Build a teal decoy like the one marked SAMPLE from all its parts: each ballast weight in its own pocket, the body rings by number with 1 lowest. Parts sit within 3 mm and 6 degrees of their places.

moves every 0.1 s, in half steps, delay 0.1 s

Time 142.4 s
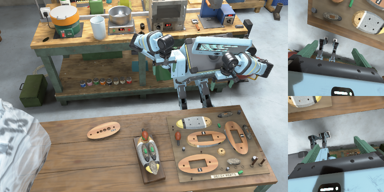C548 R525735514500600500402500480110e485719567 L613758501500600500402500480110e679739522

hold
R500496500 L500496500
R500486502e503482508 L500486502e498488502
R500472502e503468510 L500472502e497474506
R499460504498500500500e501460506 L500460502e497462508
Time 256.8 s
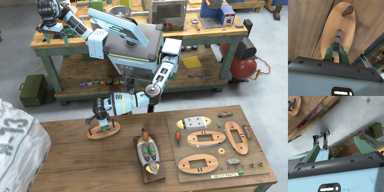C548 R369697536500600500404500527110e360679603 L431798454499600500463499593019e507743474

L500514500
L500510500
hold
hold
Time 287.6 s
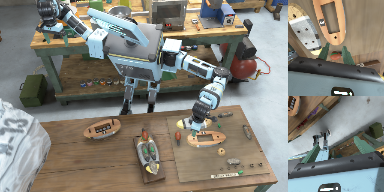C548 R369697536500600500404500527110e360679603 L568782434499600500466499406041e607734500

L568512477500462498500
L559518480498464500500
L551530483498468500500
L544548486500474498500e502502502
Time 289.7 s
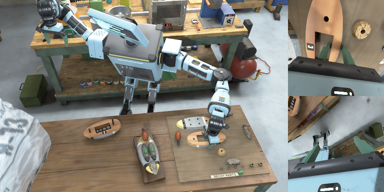C548 R369697536500600500404500527110e360680603 L588802427499600499508499400041e608739502

L498500500500500502482
hold
hold
hold
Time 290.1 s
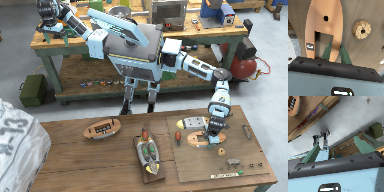C548 R369697536500600500404500527110e360680603 L588802427499600499508499400028e608739502

hold
L500500500500500500493
L500500500500500500504
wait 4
L500484500500502500500
L500462500500506500500
L500434500500512500500
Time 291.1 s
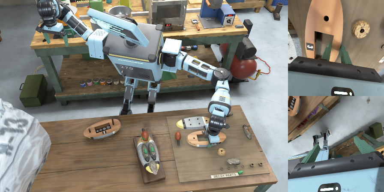C548 R369697536500600500404500527110e360680603 L588800427499600498506498400028e608738502

L498414502500518500500
L487406506500522500500
L474412513502524500500
L463436517502528498500
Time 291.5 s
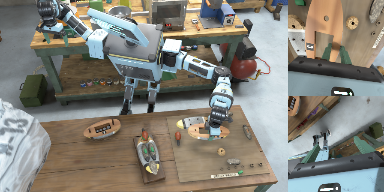C548 R369697536500600500404500527110e360680603 L585779428498600498490498401028e609734503

L453458522502532500500
L442474528502534500500e502488502
L433482533500536500500
L426488538500536500500
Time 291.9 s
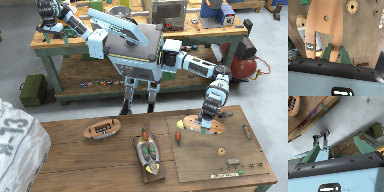C548 R369697536500600500404500527110e360679603 L572772434499600498464498407028e608732502

L422490540502536500500
L420490539502536500500
L420490539502538502500
L422492540502536502500
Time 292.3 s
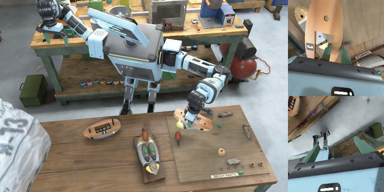C548 R369697536500600500404500527110e360679603 L555770443499600499439499420028e607732500

L420490539500536500500e483490477
L418490537500536500500e474486470
L418490535500536500500e469488465
L419492533502538500500e465490463
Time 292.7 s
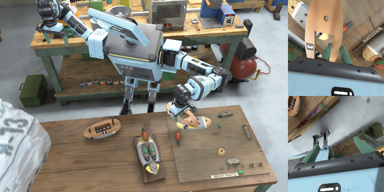C548 R369697536500600500404500528110e360679603 L540768451499600499422499437028e603730496

L417490531502538500500e459490460
L417490527502536500500e452488457
L416492525500536500500
L416492523500536502500
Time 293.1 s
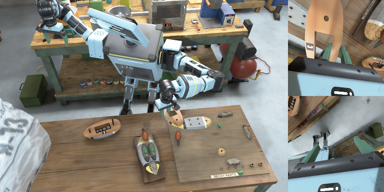C548 R369697536500600500404500527110e360679603 L519766458500600500406500465028e591727484

L416490521500538502500
L417490517500536500500
L415490514500536500500e427482461
L413490512500536500500
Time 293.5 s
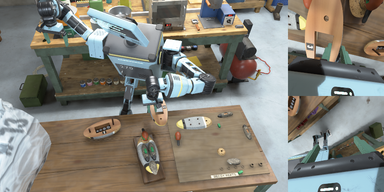C548 R369697536500600500404500528110e360680603 L500764462499600500400499493028e576724475

L414490510500536500500
L412490506500536502500
L413492504500536500500
L413492502500536500500
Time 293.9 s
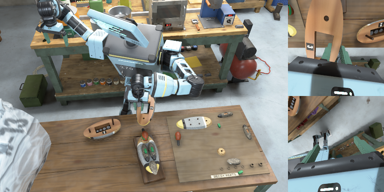C548 R369697536500600500404500527110e360680603 L484762464499600500401499517028e562723470

L411490500500538500500
L411490498500536502500e416486494
L412490496498536502500
L412492494498536502500
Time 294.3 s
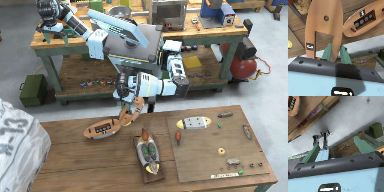C548 R369697536500600500404500527110e360680602 L464760464500600501410499544028e542721468

L410492493500536500500
L410490495500536500500
L412492496498538502500
L418496495498536502500
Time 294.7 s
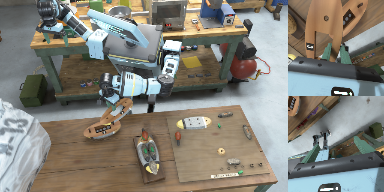C548 R369697536500600500404500527110e360680602 L444758463500600501426499567028e522720470

L424504495500536500500e421492529
L436518495500534500500e434500527
L446534494498532502500
L460558496498528502500
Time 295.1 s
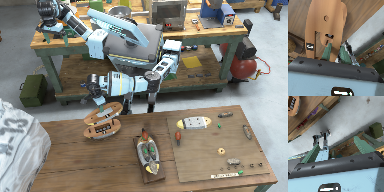C548 R368697536500600500404500528110e360680602 L427762462500600501449499586028e502721477

L472570498498524502500
L486562498500516500500
L496542499500510500500
L500522500
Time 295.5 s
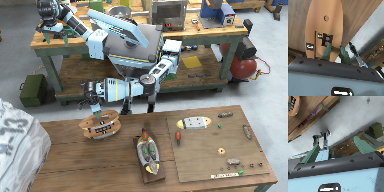C548 R369697536500600500404500527110e360680603 L423775462500600500462500592028e499729478

L500508500500502500500
L500502500
hold
hold
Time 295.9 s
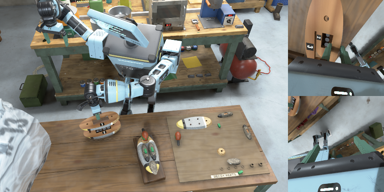C548 R369697536500600500404500527110e360680603 L423776462500600500463500593028e499729478

hold
L500508500
L500516500502498502500
L500518500
L502516498502500500500
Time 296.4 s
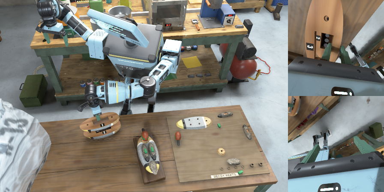C548 R369697536500600500404500527110e360680603 L423779462499600501462498592028e499731477

L502520500
L500526500
L500526500e502506500
L500524500
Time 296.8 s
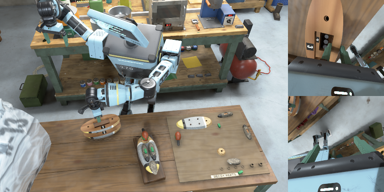C548 R369697536500600500404500527110e360680603 L423784462499600502462498593028e500734477

L500526500
L500534500
L500534498
L500532500
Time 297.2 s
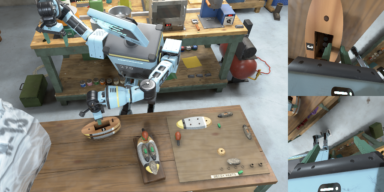C548 R369697536500600500404500527110e360680603 L423791462499600502462498593028e500737477

L500518500
hold
hold
L500502500500500500514
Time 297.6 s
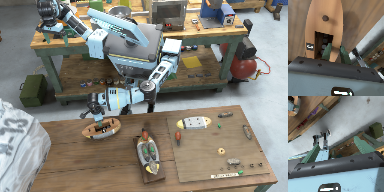C548 R369697536500600500404500527110e360680603 L423793462499600502462498593028e500738477

L500500500500500500506
L500500500
hold
hold
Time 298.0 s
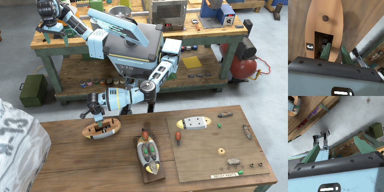C548 R369697536500600500404500527110e360680603 L423793462499600502462498593034e500739477

hold
L500492500
L500476500
L500452500
L500426500500502500500
L516418500500504500500e515452494
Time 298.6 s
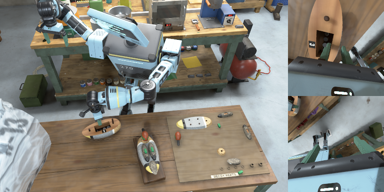C548 R369697536500600500404500527110e360680603 L423786462499600502462498593034e500734477

L544424500500504500500
L575450500500504500497
L594480503500506500500
L604502505500506500500e608504467
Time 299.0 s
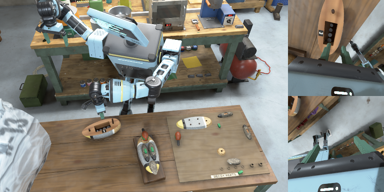C548 R368697536501600500404501527110e360679603 L432773462498600501465498594031e509728473

L606512505500506498500e611506475
L606514505500506498500e607512483
L606516505502506498500e604514490
L607516503502504498497e605512499
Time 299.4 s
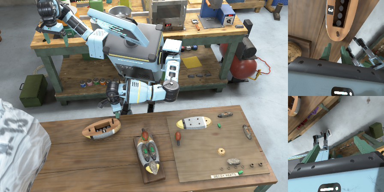C548 R369697536501600500404501528110e360680603 L458774463499600500470499595031e538730467

L607516503500504500500e604508506
L606518505500506498500
L606516505500506498500
L606516505500506500500
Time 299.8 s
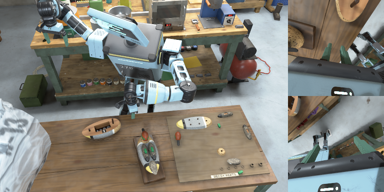C548 R369697536500600500404500527110e360679603 L481778463499600500474499596028e562732469

L604516505502506500500
L604516505502504498500
L604514505500504498497
L606514505500506498497e593502557
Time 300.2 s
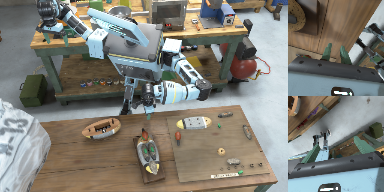C548 R369697536501600500404501527110e360679603 L504781464499600500477499597027e584736479

L606514505500506500500e592500567
L604514505500504500500e585506572
L604514505500504498500e576506575
L604514505500506498500e572502581
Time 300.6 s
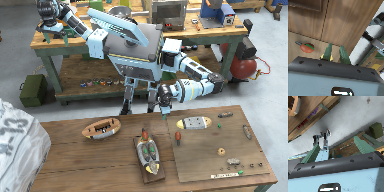C548 R369697536500600500404501527110e360679603 L525784465498600500481500598025e599736491

L604514505500506500500e563502586
L604514505500504500500e555498584
L605516503500504498500
L600518504500506498500
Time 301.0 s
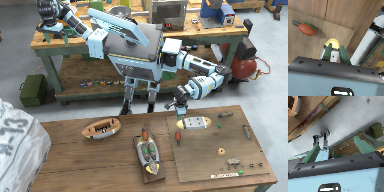C548 R369697536500600500404500527110e360680603 L551788466499600500485500599025e615736514

L592522503500506500500
L572526502500504500500
L542528502
L518522502
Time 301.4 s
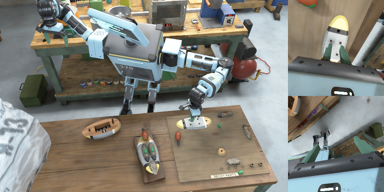C548 R369697536500600500404500527110e360679603 L569793466499600500489500599025e620736526

L506512501
hold
hold
hold
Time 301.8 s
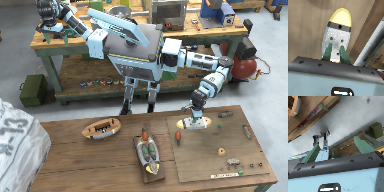C548 R369697536500600500404500527110e360679603 L570795466499600500489500599025e620736526

hold
L498512498498500500500
L498524498
L496522499
L490514499498502500500
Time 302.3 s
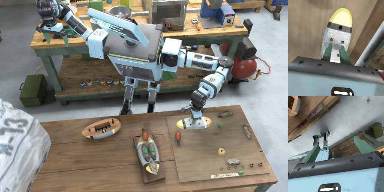C548 R369697536500600500404500527110e360679603 L570798466499600499489501599025e620736526

L474508496
L460504496
L450500495
L446500494500502500500
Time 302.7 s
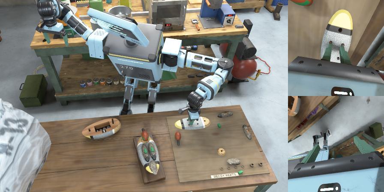C548 R369697536500600500404500527110e360679603 L564800465499600498490501599025e618737520

L444500494
L445500492
L445500492
L444500494500502500500
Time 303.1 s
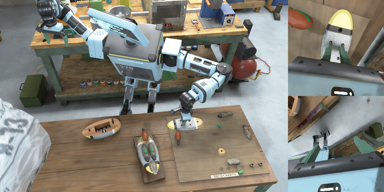C548 R369697536500600500404500527110e360679603 L553800464499600498490502600025e614738512

L446500494e472498454
L446500494e470502455
L446500494e466504455
L448502495
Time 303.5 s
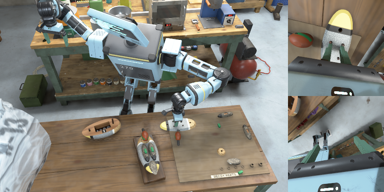C548 R369697536500600500404500527110e360679603 L539799463500600499491501600025e606739500

L456500494
L464500497
L470500498500498500500
L476498497500498500517
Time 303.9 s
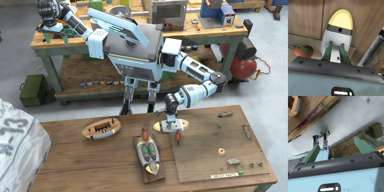C548 R369697536500600500404500527110e360679603 L531800462500600499491501600025e602740494

L488496498
L498492500500500500530
L502492500
L500494500500500500531
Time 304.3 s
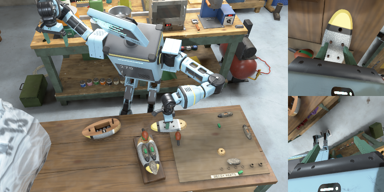C548 R369697536500600500404500527110e360679603 L528799462500600499490501600056e600740492

L498496500
L496496499500500500531
L496496499
L496496499
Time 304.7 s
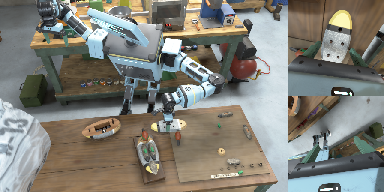C548 R369697536500600500404500527110e360679603 L527797462500600499490501600108e599740491

hold
hold
hold
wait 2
L502512500
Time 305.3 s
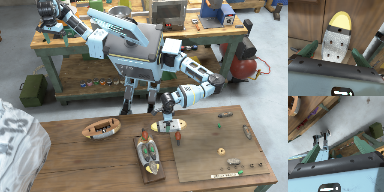C548 R369697536500600500404500527110e360679603 L527797462500600499490501600110e599740491

L502524500502500502500
L502528500
L502526500
L500516500
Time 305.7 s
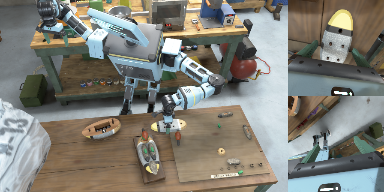C548 R369697536500600500404500527110e360679603 L528803462499600500490500600110e599742492

L498508500
hold
hold
L500500500500500500479
